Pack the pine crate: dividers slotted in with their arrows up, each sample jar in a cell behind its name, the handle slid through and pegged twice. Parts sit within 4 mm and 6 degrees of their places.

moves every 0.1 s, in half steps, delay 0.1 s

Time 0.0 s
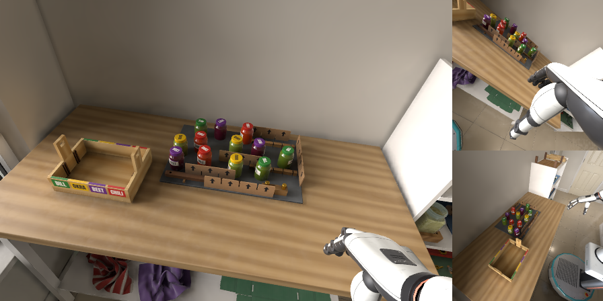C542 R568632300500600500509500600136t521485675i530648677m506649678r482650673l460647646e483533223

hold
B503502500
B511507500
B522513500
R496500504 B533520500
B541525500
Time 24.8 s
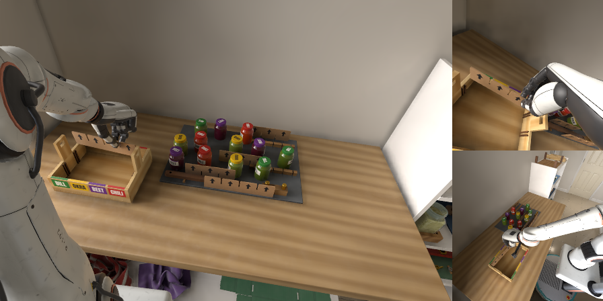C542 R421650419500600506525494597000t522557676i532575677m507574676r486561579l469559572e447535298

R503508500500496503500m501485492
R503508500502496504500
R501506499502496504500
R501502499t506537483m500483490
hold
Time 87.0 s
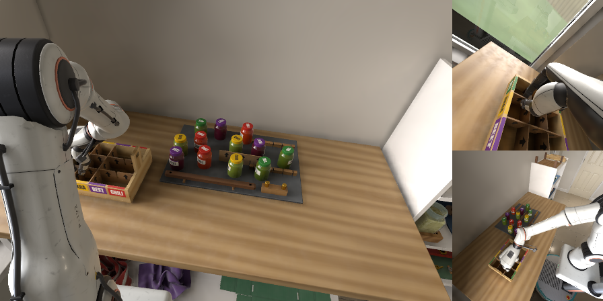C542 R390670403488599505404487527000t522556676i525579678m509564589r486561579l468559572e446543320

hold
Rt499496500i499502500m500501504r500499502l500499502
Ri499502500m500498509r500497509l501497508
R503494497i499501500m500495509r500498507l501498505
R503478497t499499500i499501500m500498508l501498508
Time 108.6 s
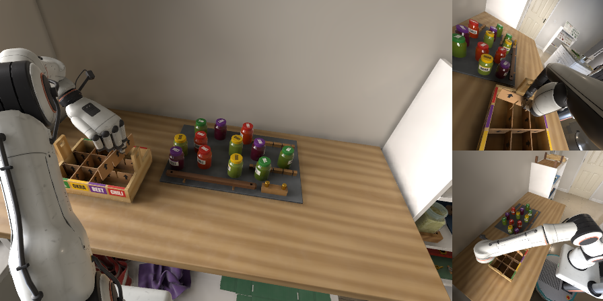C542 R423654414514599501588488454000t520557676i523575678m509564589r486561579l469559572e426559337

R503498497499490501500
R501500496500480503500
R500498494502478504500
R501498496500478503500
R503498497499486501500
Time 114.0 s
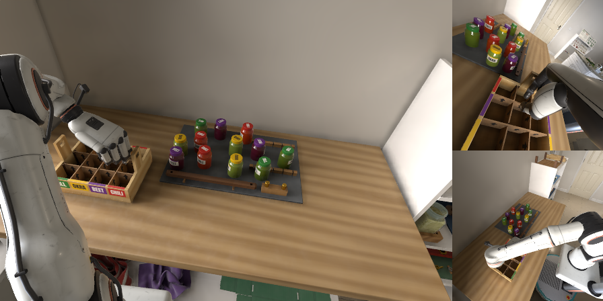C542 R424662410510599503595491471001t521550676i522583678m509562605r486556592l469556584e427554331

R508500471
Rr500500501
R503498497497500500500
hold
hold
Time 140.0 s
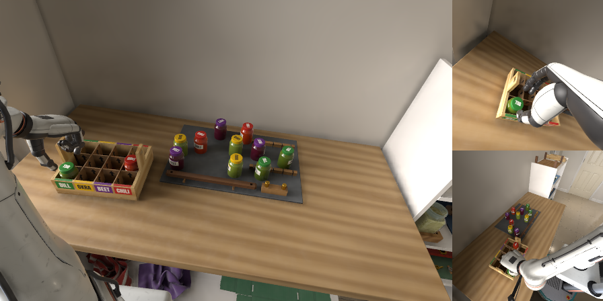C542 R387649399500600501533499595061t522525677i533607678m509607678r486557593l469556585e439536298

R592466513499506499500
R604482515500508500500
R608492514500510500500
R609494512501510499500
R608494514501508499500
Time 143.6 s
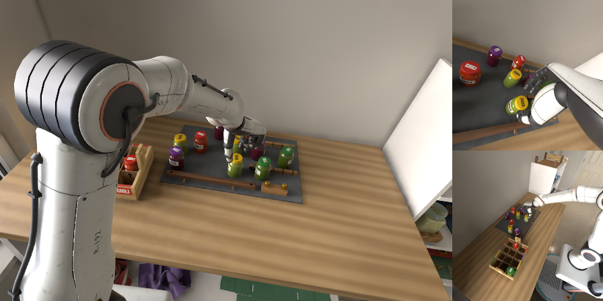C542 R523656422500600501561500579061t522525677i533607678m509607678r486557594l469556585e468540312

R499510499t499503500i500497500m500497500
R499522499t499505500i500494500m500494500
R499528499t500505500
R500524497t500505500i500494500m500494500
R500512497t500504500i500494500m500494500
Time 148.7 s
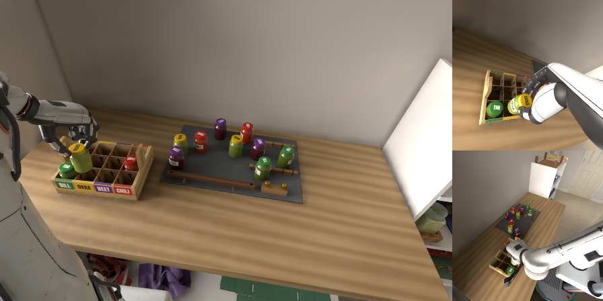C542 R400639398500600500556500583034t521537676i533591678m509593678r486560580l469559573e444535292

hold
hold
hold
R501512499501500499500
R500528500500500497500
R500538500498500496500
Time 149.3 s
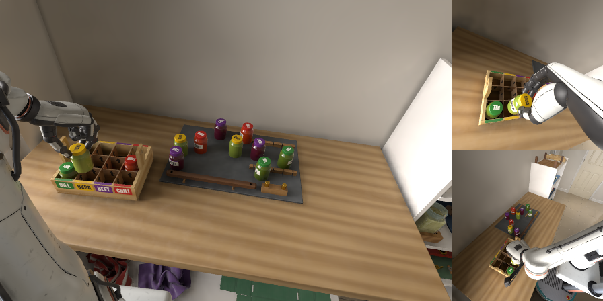C542 R400640398500600500556500583034t521537676i533591678m509593678r486560580l469559573e444535293

R501536501
R501540499501500499500
R501542499
R501550499
R503552500
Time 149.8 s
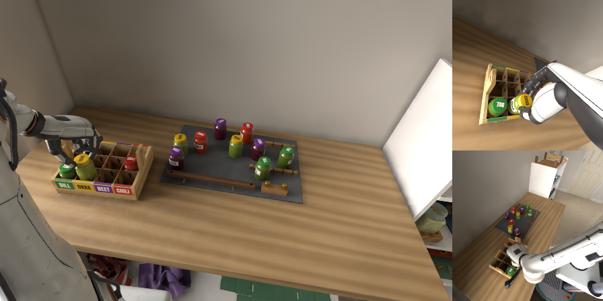C542 R400652398503600500556499583034t521537676i533591678m509593678r486560580l469559573e440536298

R503540497
R503524497t504528492m499486494r500501499
R503510497
hold
hold
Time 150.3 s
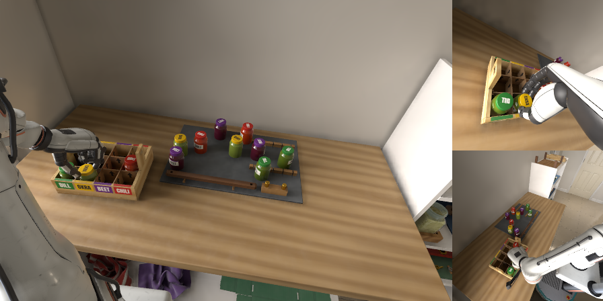C542 R400662398502600500556499583034t522537676i533591678m509593678r486561580l469559573e436538302

hold
R501498499t502514497i499493498m500493498
Rt499500500i500499500m500499500
Rt500499500i500501500m500501500
Rt500499500i500502500m500502500
Rt500499500i500502500m500502500
Rt500498500i500502500m500502500
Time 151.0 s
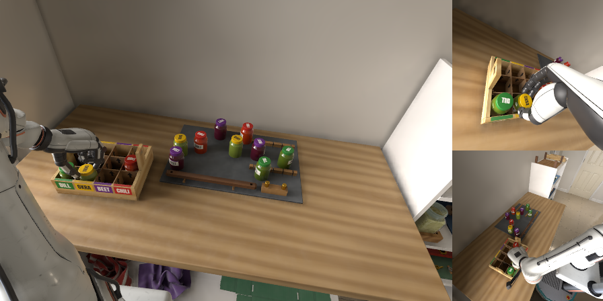C542 R400662398502600500556499583038t522534677i534593678m509595678r486561580l469559572e436538302

Rt500492500i500510500m500509500r500500504l500498504
R503498500t500491500i500513500m500512499r500499506
Rt500494500i500510500r500495507l501496505
Rm500504500r500498507l501499506
Rr500499507l501499505
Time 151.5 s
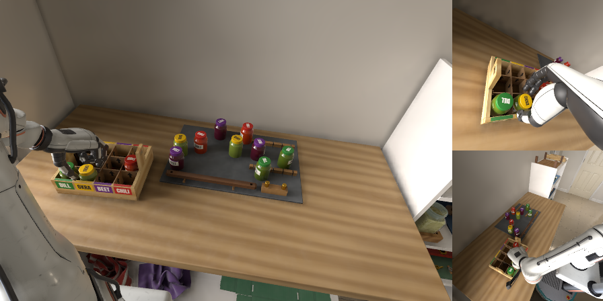C542 R400662398502600500556499583060t521526677i534606678m509607678r486558586l469556577e436538302

R501498499l500501504
R501488499m500499500r500500503l501500503
R501468499
R507444501
R514428505l500500501
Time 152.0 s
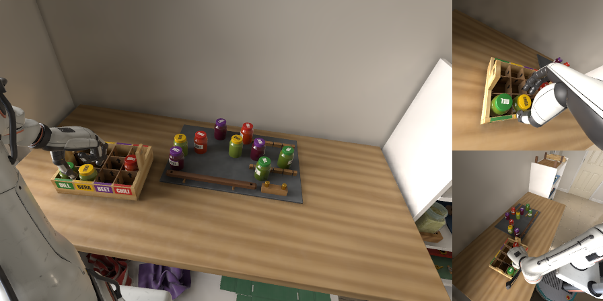C542 R400659398502600500556499583061t522525677i534607678m509607678r486557593l470556584e437537301

R532428516499500499500
R556442531497502497500
R579460544496502496500
R588478550496502496500
R594490552497502494500
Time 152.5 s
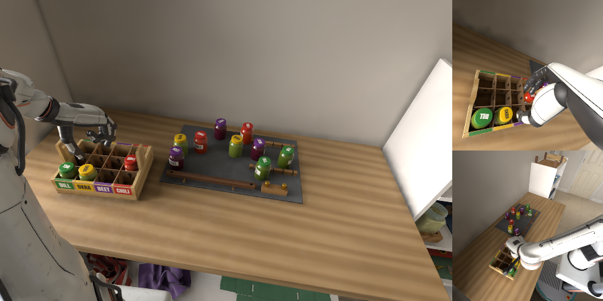C542 R411643405504600498556499583060t522525677i534607678m509607678r486557593l470556585e444535296

R594494552498504496500
R594494552498504496500
R594492552498504493500
R591492552498502493500
R591494552500502494500
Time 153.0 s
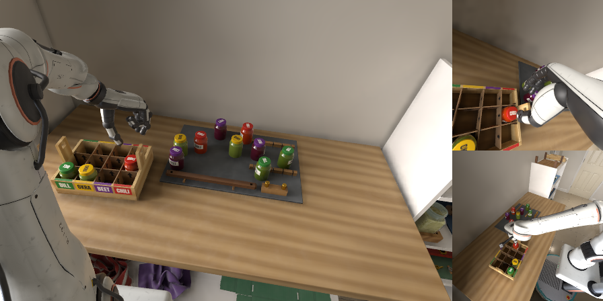C542 R436641420507600494558501581060t522525677i534607678m509607678r486557593l470556585e446537303

R594494552500504494500
R594494552500504494500
R594496552500502494500
R592502551500502494500
R589516551500502494500
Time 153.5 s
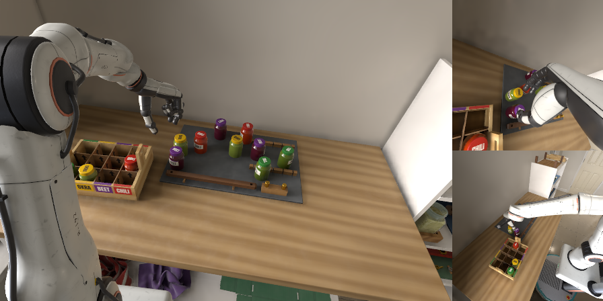C542 R461639435511599491560501580060t522525677i534607678m509607678r486557593l470556585e449540315

R586532548
R579548544501502496500
R569558537
R556556531
R540544521
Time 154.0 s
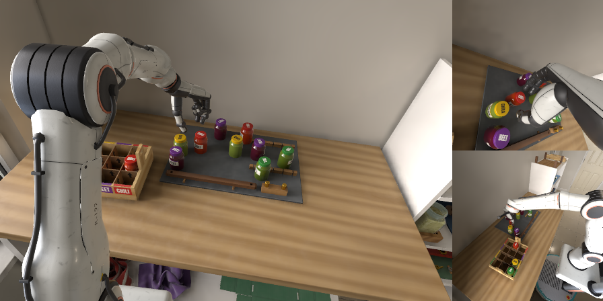C542 R483649448513598488562501579060t522525677i534607678m509607678r486557593l470556585e455548330

R523528511
R507512504
hold
hold
hold
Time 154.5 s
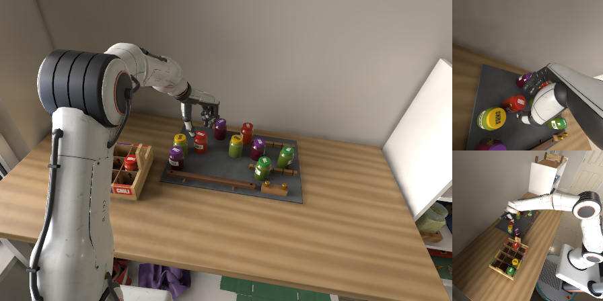C542 R489656452513599490562500579060t522525677i534607678m509607678r486557593l470556585e457551334

hold
hold
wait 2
R499510499t500505500i500494500m500495500
R499524499
R500532497t500505500i500494500m500495500
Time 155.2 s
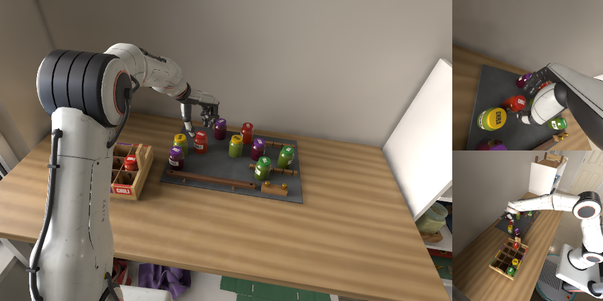C542 R489657452514599490562500579058t522526677i534606678m509606678r486557593l470556585e457551335

R500526497t500504500i500494500m500495500
R500514497t500504500i500494500m500495500
Rt500504500i500494500m500495500
R501498499t499505500i500494500m500495500
Rt499505500i500494500m500495500
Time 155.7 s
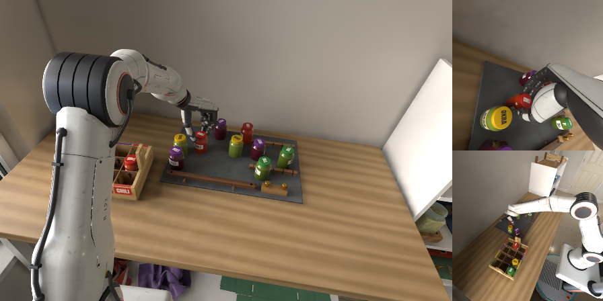C542 R489662452514599490562500579041t522534677i534595678m509597678r486557593l470556585e457553336

Rt499500500i500499500m500494500
Rt501510498i499494498m500496498r500500499l501500499
Rt502521494i498490496m500492496r500500496l501500496
Rt502523494i498490497
Rt502520495r500500496l501501496
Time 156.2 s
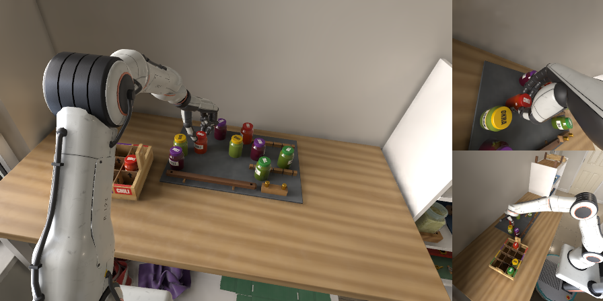C542 R489662452514599490562500579035t521536676i534592678m509594678r486557591l470556582e457553336

R500494497r500500496l501501496
R500484497r500501496
R501468499t502521495i499488497m500491497r500501496l500501497
R500448500t502524494i499487497m499489496r500501496l500501497
R499436499t502527492i498486496m499488495r499501496l500501497
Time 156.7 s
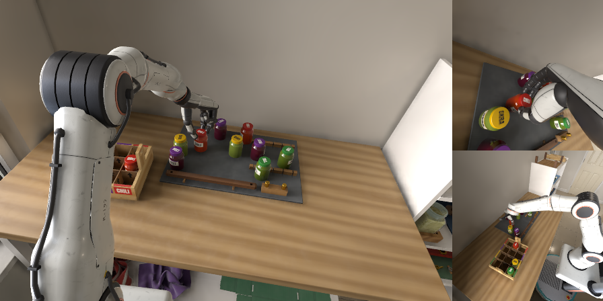C542 R489658452514599490562499579035t522537676i534592678m509594678r486558585l470557576e457552335

R491424495r499501496l500501497
R480416489499502501500
R456424480499506501500r500502498l500501498
R434440471500510500500
R417460463499512499500
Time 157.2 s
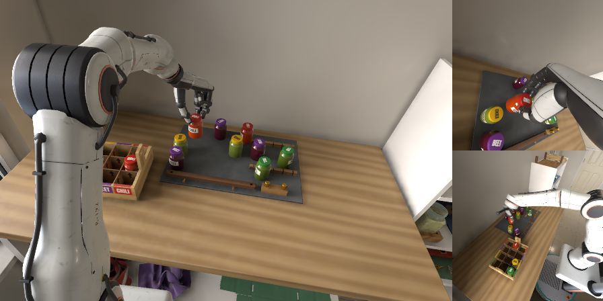C542 R482639449513599490564500577034t521537676i534592678m508594677r486560580l469559572e455547328

R408476460497512500500
R403486461497512500500
R402490458497512500500
R401496456497510500500
R402504458499508501500
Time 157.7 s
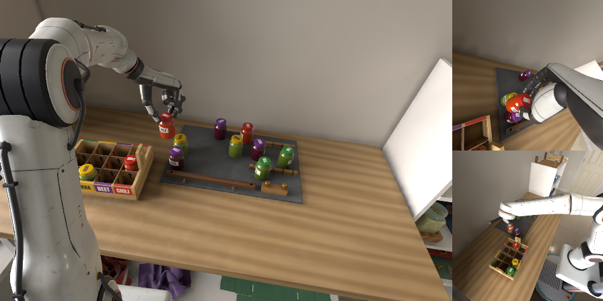C542 R457634438512599489572499569034t521537676i534592678m508594677r486560580l469559572e447543321

R407514459497506503500
R417518463496504502500
R435520469
R454516479
R478508488
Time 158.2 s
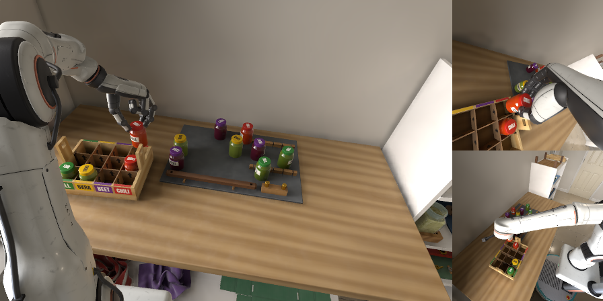C542 R435638429512599488575499566034t521537676i534592678m508594677r486560580l469559572e440543318

R494500495
hold
hold
hold
hold
R503496497
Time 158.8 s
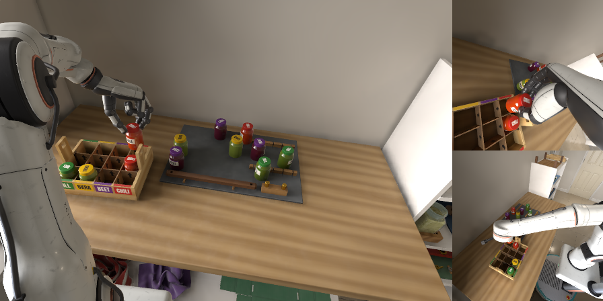C542 R433639428511598487575500566034t521537676i534592678m508594677r486560580l469559572e439543318

hold
R503496497
hold
R503496497
hold
R503506497503500500500
R503520497504500501500
R501532496
R500536497504502501500
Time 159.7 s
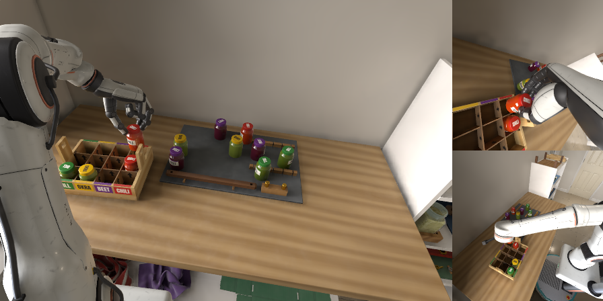C542 R433641428511599488575500566034t521537676i534592678m508594677r486560580l469559572e439543318

R501538499
R503540497
R503546497
R500552497
R500548497
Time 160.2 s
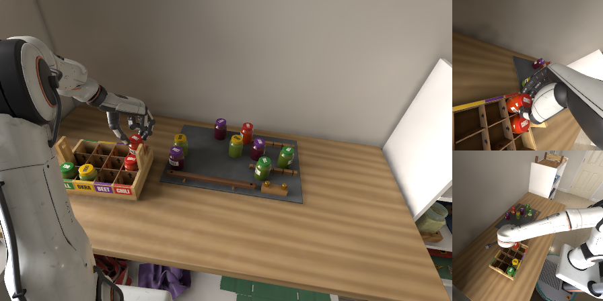C542 R433653428510599490575499566034t521537676i534592678m508594677r486560580l469559572e438545322

R501534499
R503518497
hold
hold
Rt504526492i498485495m500489496r499501499
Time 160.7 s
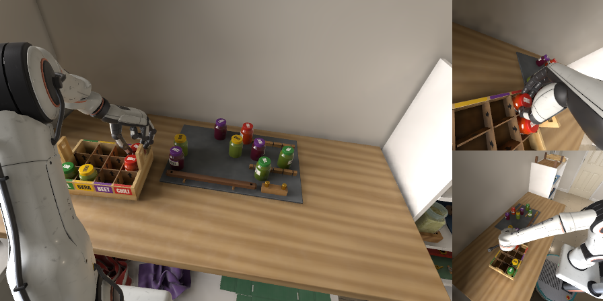C542 R433662428510599490575499566034t521537676i534592678m508594677r486560580l469559572e437547325

hold
R501498499t502514497i499493498m500494498
Rt499500500i499500500m499500500r501499500
Rt499499500i500501500m500501500
Rt500499500i500502500m500502500
Rt500499500i500502500m500502500
Rt500498500i500503500m500503500
Rt500492500i500510500m500508500r500498503l501497503
Rt500490500i500512500m501510500r499498509l501497508
Rt500494500r499498507l500498506
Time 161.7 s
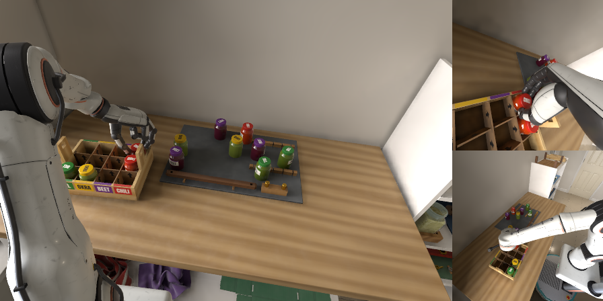C542 R433662428510599490575499566046t521532676i534599678m508599678r487559580l469558573e437547325

Rl500499503
Rr500500503l500500502
Rr500500503l501500502
R503488497r500500503l501500502
R503468497r500500503l501500502
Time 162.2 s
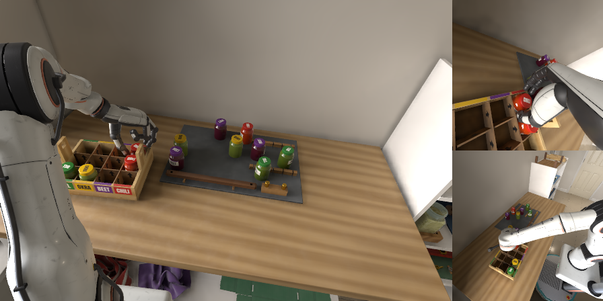C542 R433662428510599490575499566060t521526676i534608678m509607678r486557590l469556581e437547325

R516458504501498501500r500500503l501500503
R541462511501494501500r500500503
R570476522500490503500l500500502
R587488530502488504500
R594496534504486504500
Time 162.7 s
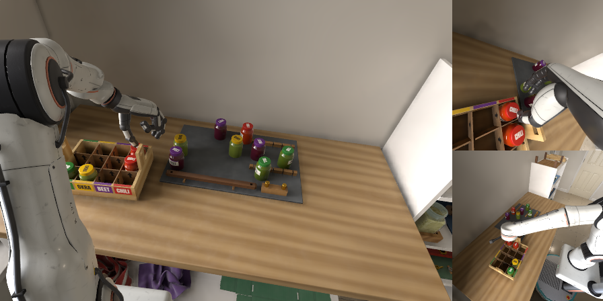C542 R444654432509599491571500570060t521526676i534608678m509607678r486557594l470556584e441544322

R597498534504486504500
R600496534504486504500
R599496535506486503500
R597498534506486503500
R596498532504488504500
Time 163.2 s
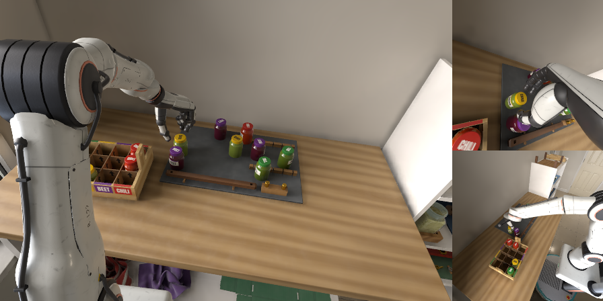C542 R470654443506600494561501579060t521526676i534608678m509607678r486557594l469556584e451544324

R597498534506488503500
R599498535506486503500
R599498535506486503500
R599496535506486503500
R597498534506488503500
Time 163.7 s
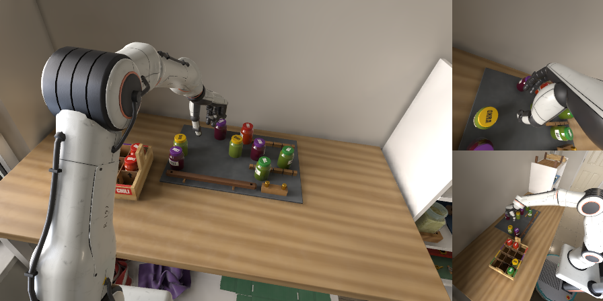C542 R496654454503600497550501586060t521526676i534608678m509607678r486557594l469556584e462549330

R597498534504488504500
R596500535504488504500
R597502537506490503500
R594506534506494503500
R590508533504496501500
